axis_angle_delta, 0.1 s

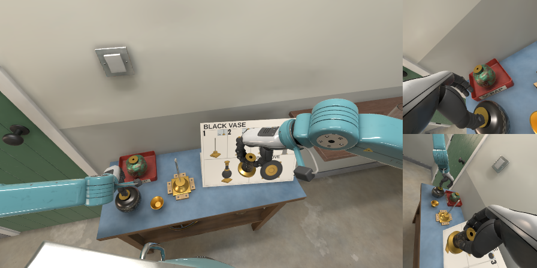R 385 -81 1085, 0 0 -100, 50 86 0, 20, tips 14 28 124, 24 64 125, 5 63 126. L 340 346 876, 1 -1 -100, -78 -62 0, 56, tips 15 -12 124, 24 -82 125, 6 -82 125. Base. Camera 108 12 1493, 65 10 -75, 15 -99 0

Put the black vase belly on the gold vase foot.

right position: 0.0 0.0 0.0; gripper: 0.6; thumb: 0.3 3.3 -1.4; index: -0.3 -1.9 -0.8; middle: 0.0 -1.4 -0.6
left position: -1.9 -0.4 -0.4; rotation: 0.08 0.10 0.99 5.5; gripper: 5.6; thumb: 0.0 0.0 0.0; index: 0.0 0.0 0.0; middle: 0.0 0.0 0.0
base: 0.0 0.0 0.0
